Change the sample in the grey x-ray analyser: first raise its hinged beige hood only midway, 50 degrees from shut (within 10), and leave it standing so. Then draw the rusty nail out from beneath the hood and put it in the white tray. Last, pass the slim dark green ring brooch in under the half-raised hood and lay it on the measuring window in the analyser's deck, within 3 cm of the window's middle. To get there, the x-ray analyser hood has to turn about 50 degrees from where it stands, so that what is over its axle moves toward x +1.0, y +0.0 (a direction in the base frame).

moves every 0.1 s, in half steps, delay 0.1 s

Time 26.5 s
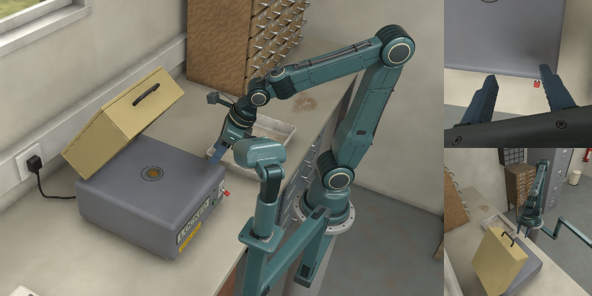C539 R508697487460591507517500599052

hold
hold
hold
hold
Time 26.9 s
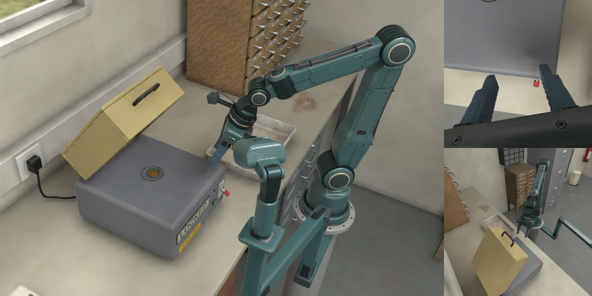C539 R508697487460592507517500599052

hold
hold
hold
hold
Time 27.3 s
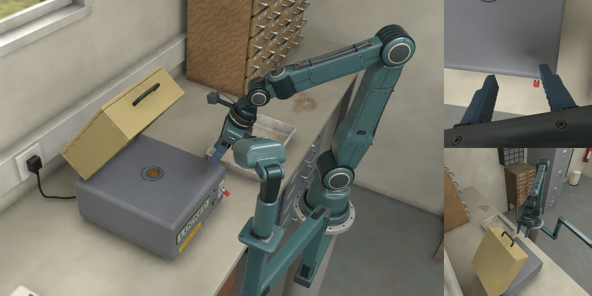C539 R508697487460592507517500599052

done
